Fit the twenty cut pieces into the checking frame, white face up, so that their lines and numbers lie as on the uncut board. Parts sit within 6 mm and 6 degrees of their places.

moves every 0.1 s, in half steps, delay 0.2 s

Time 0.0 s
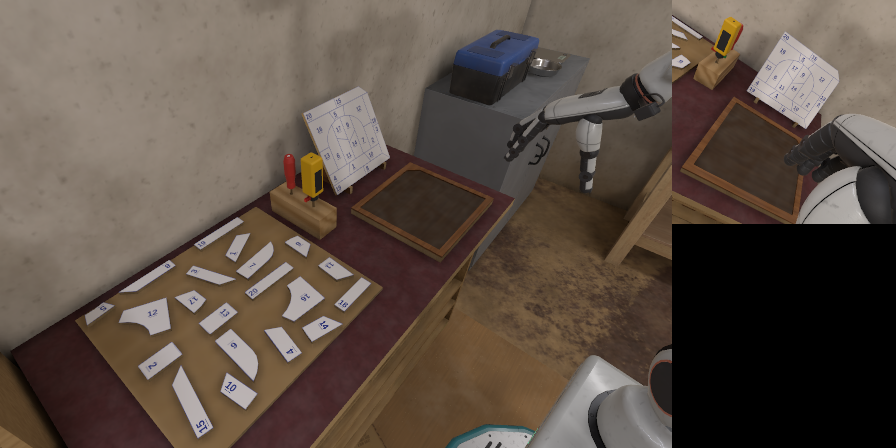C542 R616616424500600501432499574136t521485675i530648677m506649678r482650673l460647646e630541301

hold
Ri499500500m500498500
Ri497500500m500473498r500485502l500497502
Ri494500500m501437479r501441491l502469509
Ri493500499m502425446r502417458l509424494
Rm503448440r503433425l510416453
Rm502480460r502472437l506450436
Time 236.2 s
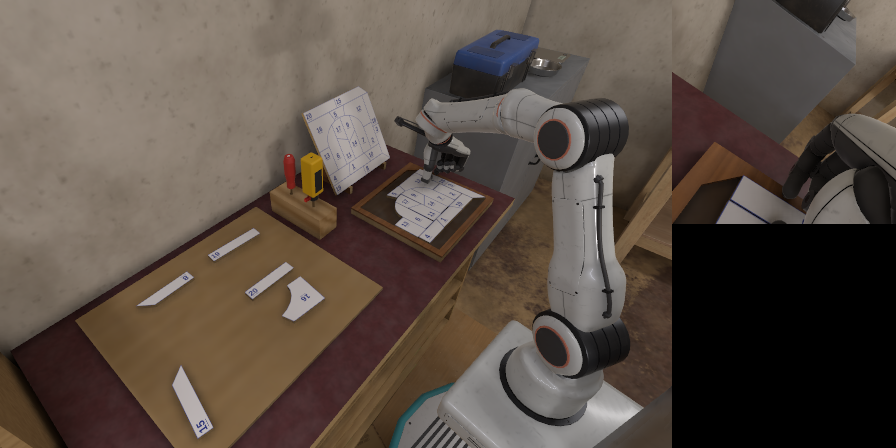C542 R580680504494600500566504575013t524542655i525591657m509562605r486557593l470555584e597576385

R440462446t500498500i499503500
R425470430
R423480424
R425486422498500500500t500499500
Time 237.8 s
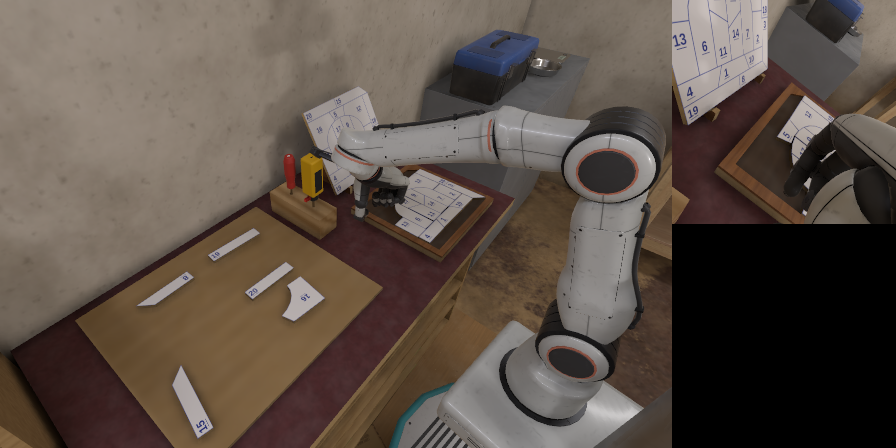C542 R523666443496600501556502583017t524539655i524594657m509562605r486557594l470556584e591568358

R419500430498464500500
R415500434498464500500
R410502437498464502500
R410500443498464502500
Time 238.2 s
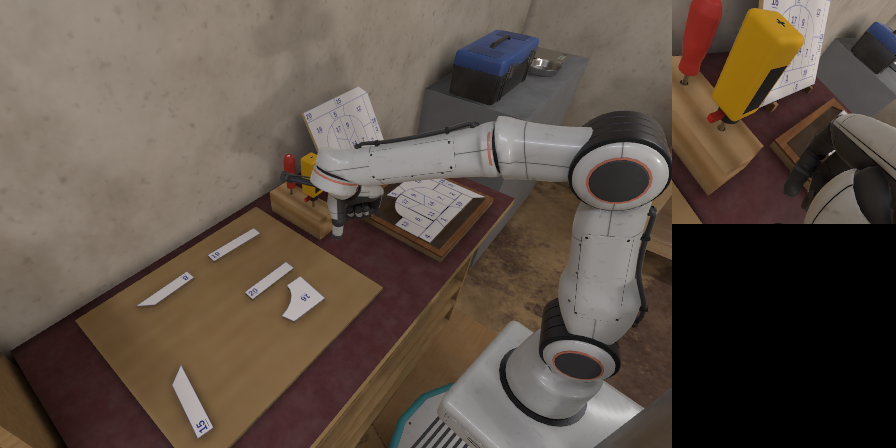C542 R505665428497600500532501595017t524539655i524594657m509562605r486557594l470556584e590568354

R408502445498462502500
R403504449498462502500
R401506455500464502500
R401506461500464502500
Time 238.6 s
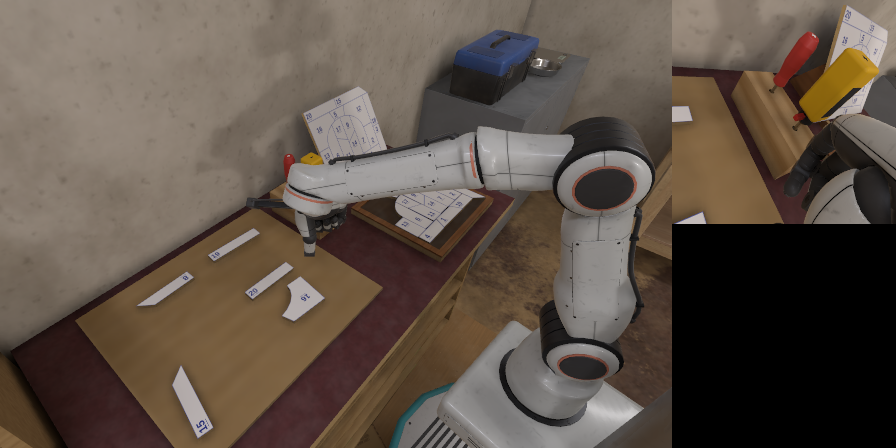C542 R485666415498600499505502600017t524539655i524594657m509562605r486557594l470556584e585569353

R400506463498464504500
R398508465498462504500
R398508469500462504500
R398510473500464504500
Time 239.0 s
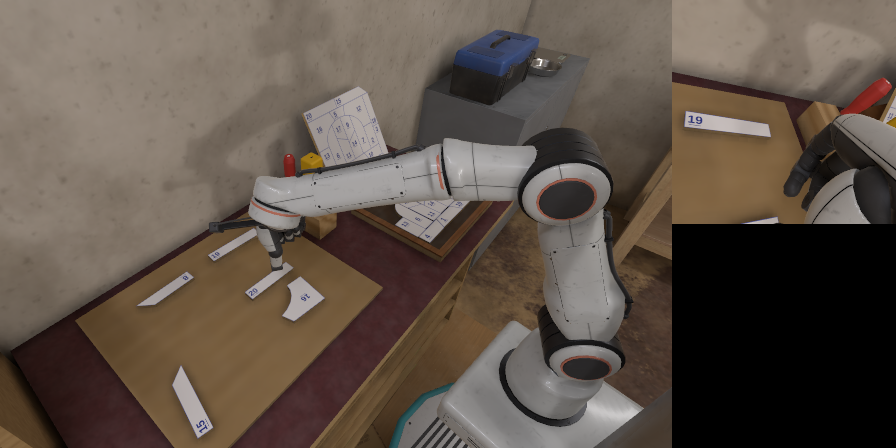C542 R464667406499600498479502598017t524539655i524594657m509562605r486557594l470556584e574573353

R396510474500464504500
R395512476500464504500
R395514478500464504500
R395518482500464504500
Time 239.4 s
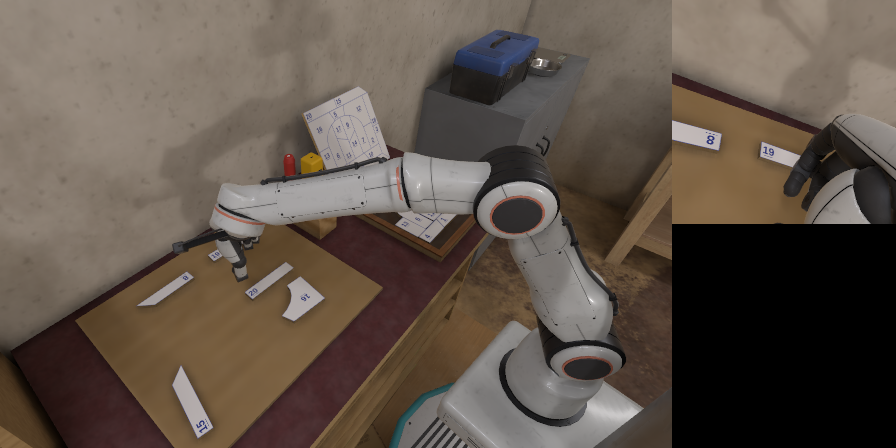C542 R441670399500600498453502588017t524539655i524594657m509562605r486557594l470556584e562580354

R395520484500462504500
R399524487500464504500
R405526489500468506500
R428530493500480506500
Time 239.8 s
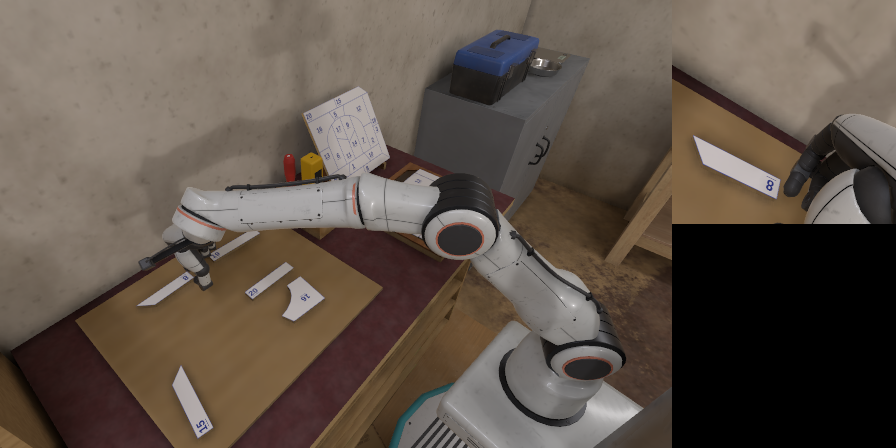C542 R418674395502600499431502573017t524539655i524594657m509562605r486557594l470556584e547593356

R458528499500492506500
R482516501
R496504502
hold
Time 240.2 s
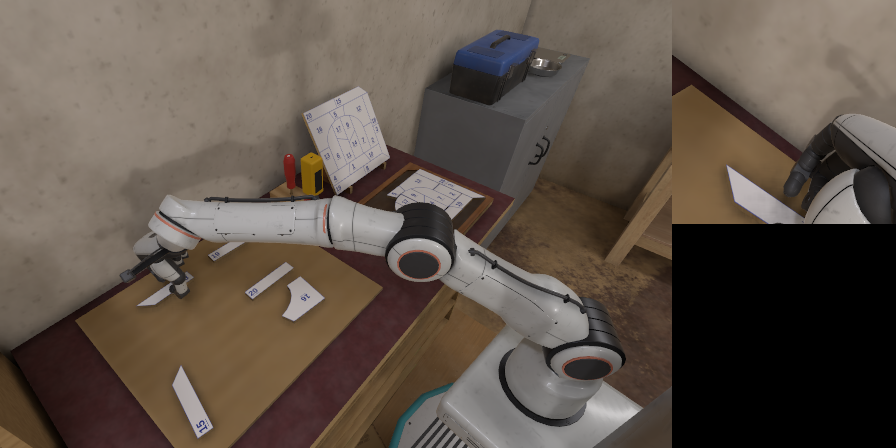C542 R405680393501600499423501563017t524539655i524594657m509562605r486557594l470556584e536608358

hold
hold
hold
R504498502
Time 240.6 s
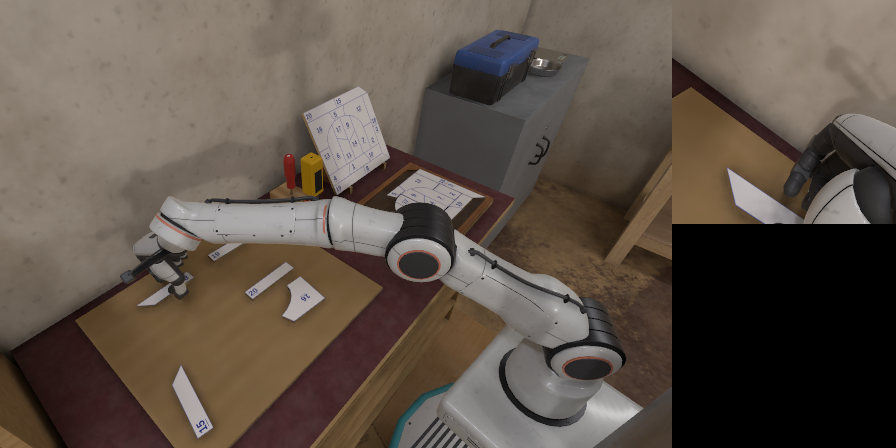C542 R404680393499600499423500563017t524539655i524594657m509562605r486557594l470556584e536608358

hold
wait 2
R502504502500498500500
R502510502
R502512500
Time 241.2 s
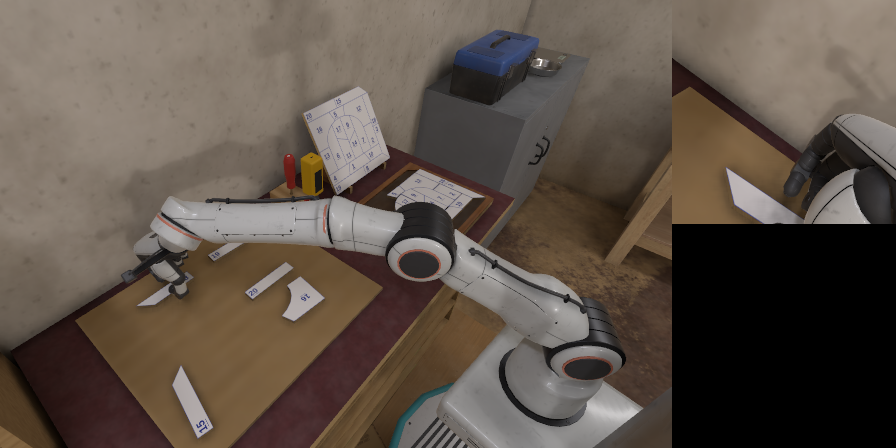C542 R405680394499600498423500564017t524539655i524594657m509562605r486557594l470556584e536608358

R502510498
hold
hold
hold
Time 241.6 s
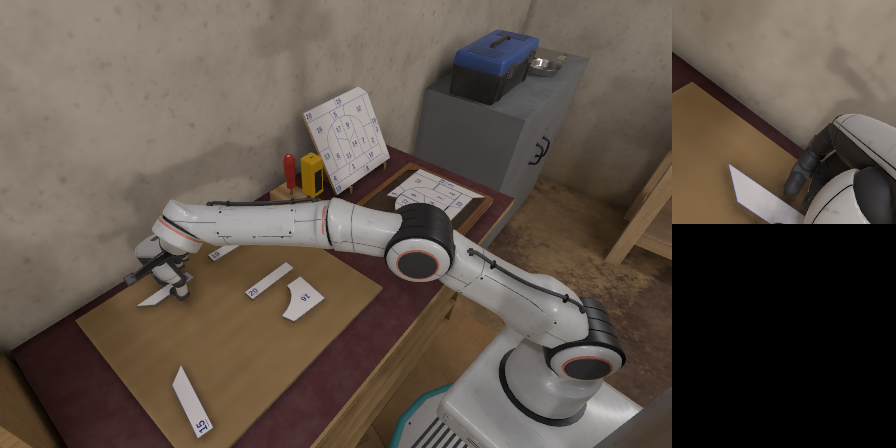C542 R404683394499600498422500563017t524539655i524594657m509562605r486557594l470556584e535609359

Rt500506500i501494500
R504498500t500511500i501489500
Rt500503499i500497499m500500499r500500499
Rt501505497i501495497m500500496r500500496l501500497
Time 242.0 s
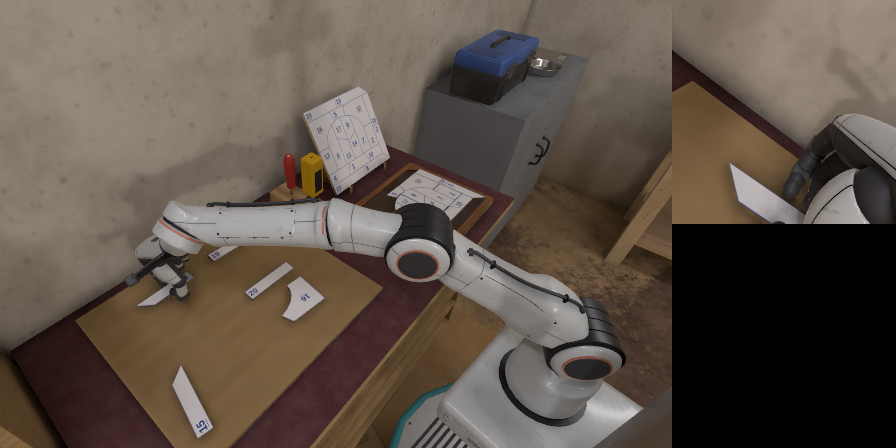C542 R404683394499600498422500563012t524543655i525591657m509562605r486557594l470556584e535609359

R502500500t502510494i502491494m500499495
Rt501511495m500500495r500500496l501501496
Rt501512495i502489495m500500495r500500496l501501496
Rm500500496r500500496
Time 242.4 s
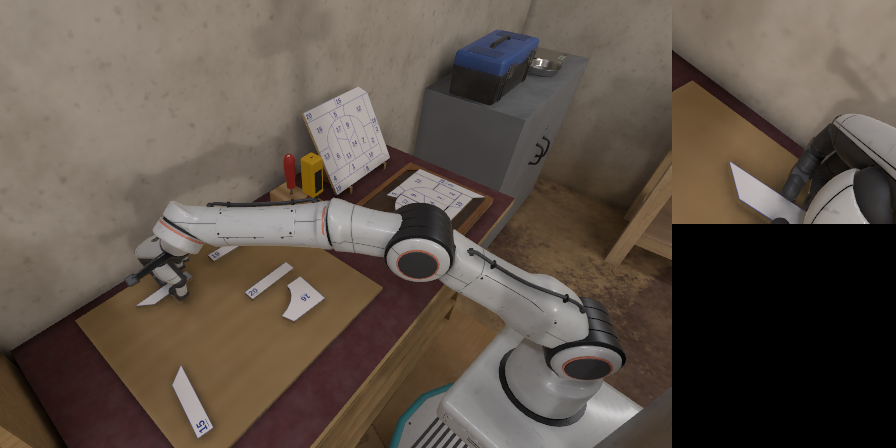C542 R404683394499600498422500563009t525544654i525589656m509561601r486557590l470556581e535609359

Rm500500496r500501496l500501497
Rm500500496r500501496l500501497
Rm500500496r499501496l500501497
R504488500m500500496r499501496l500501497
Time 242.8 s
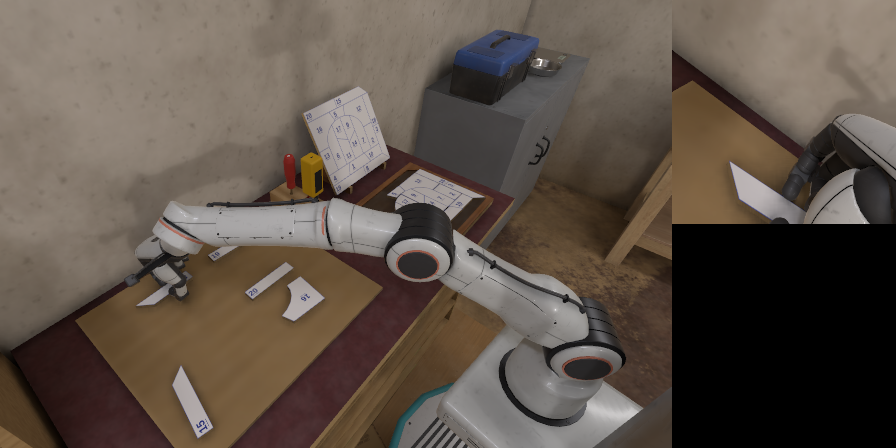C542 R404683394499600498422500563009t525544655i525589656m509562595r486558585l470557577e535609359

R508468501
R520446505500508500500m500502498r500502498l500501498
R537434509500522500500
R555436514500532500500
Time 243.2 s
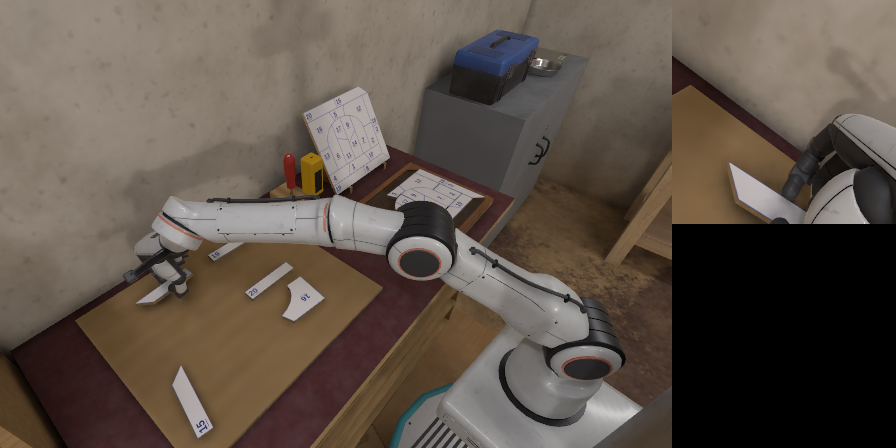C542 R405679394499600498423500563009t525544655i525589656m509562591r486559581l469559573e536608359

R571446517502538498500m500501499r499502499
R581458520500538498500
R587468520500538498500
R591478523500538496500
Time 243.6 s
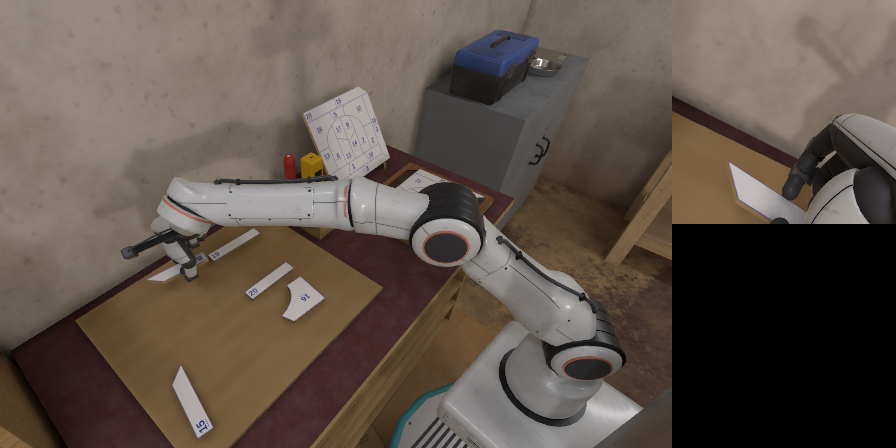C542 R417667397498600498440500580011t525544655i525589656m509564589r486561580l469559572e543597357

R593484523500538496500
R593488523502538496500
R593490523502538496500
R591494523500538496500
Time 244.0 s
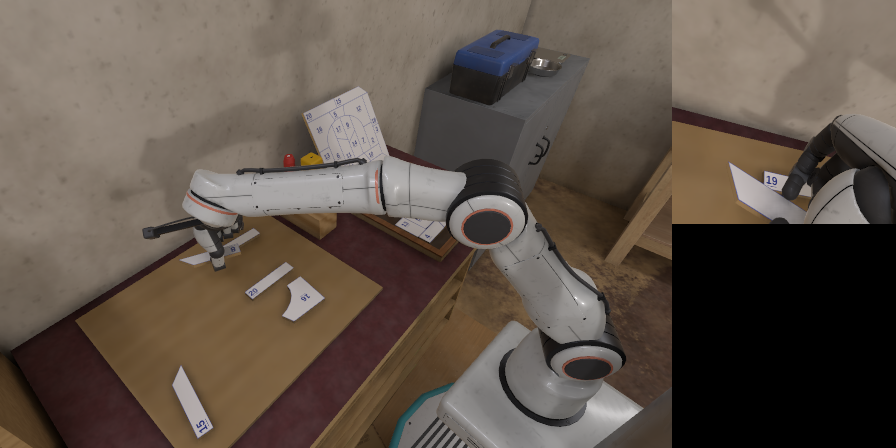C542 R436662402497600498465500594011t525544655i525589656m509564589r485561579l469559572e554586355

R592494525500538496500
R592496525500540496500
R593498523500540498500
R590498525500538498500
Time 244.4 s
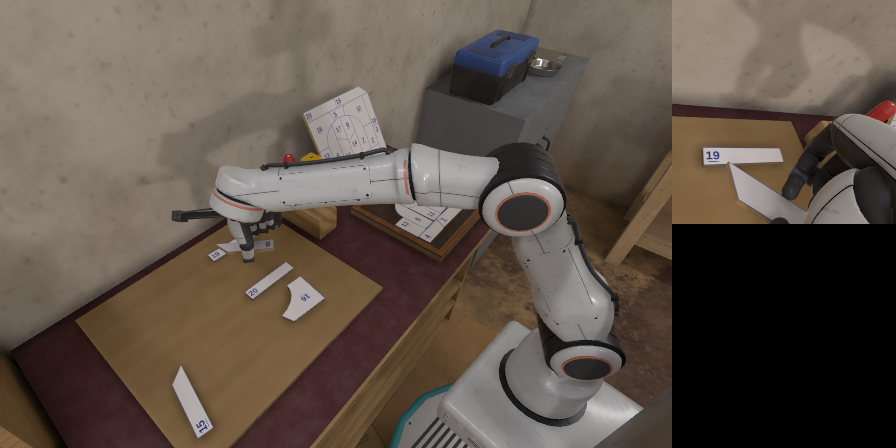C542 R455661408497600499492501600011t525544655i525589656m509564589r485561579l469559572e563579354

R592498525500538496500
R592498525500538496500
R592500525500538496500
R590498525500538496500
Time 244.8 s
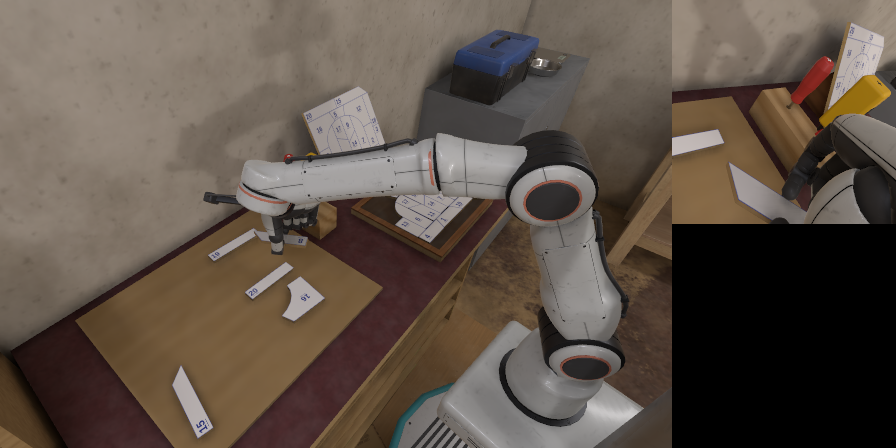C542 R474661413496600500521501598011t525544655i525589656m509564589r485561579l469559572e571575354

R590498525498538498500
R590498527498540498500
R590500527500540496500
R590500527500538496500
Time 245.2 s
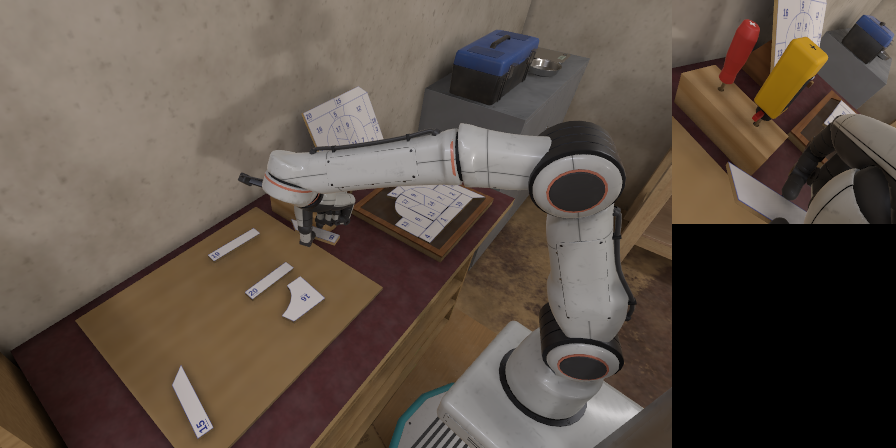C542 R493661419496600500547502588011t525544655i525589656m509564589r485561579l469559572e578571355

R592500527500538498500
R590498529500538498500
R590500529500538496500
R590500529500538496500
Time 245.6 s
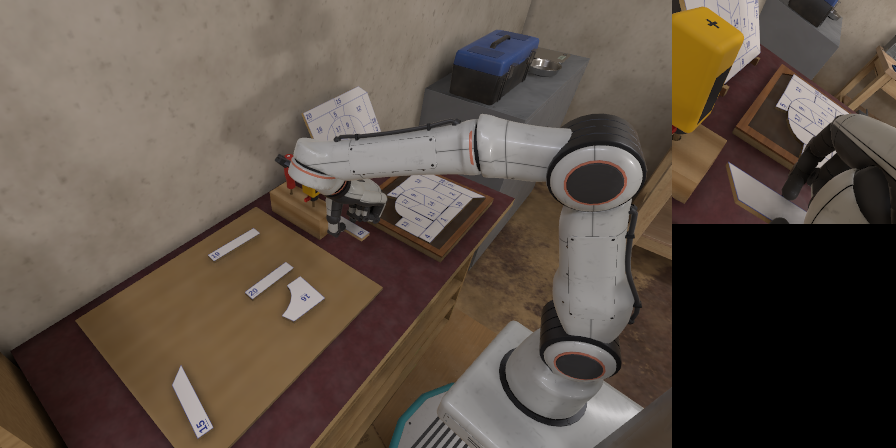C542 R512661425496600501570502571011t525544655i525589656m509564589r485561579l469559572e585569356

R590500531500540498500
R588498530500540498500
R586500530500538498500
R586500532500538498500
